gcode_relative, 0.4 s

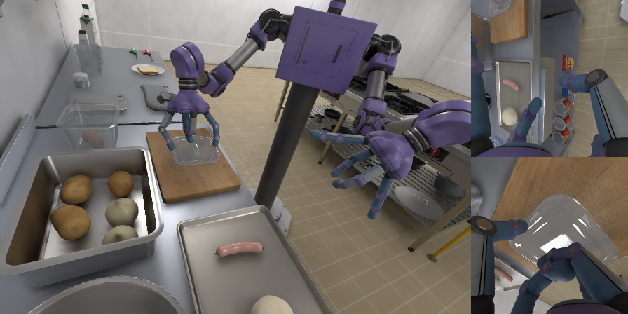R 639 -385 68, 28 20 -94, -60 80 0, 134, tips 0 -62 178, -14 0 153, 1 92 179, 25 0 113. L 709 82 150, 7 -60 -79, -97 13 -19, 45, tips 0 32 179, 143 0 160, 0 -32 179, -146 0 158. Camera 1248 -158 510, -81 -8 -58, -23 96 18

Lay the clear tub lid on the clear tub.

T1 G91 G1 X6.8 Y-31.6 Z63.2 A0.0 B-0.2 C-0.5 S119.4
T2 G91 G1 X0.0 Y0.0 Z0.0 A0.0 B0.0 C0.0 S44.4
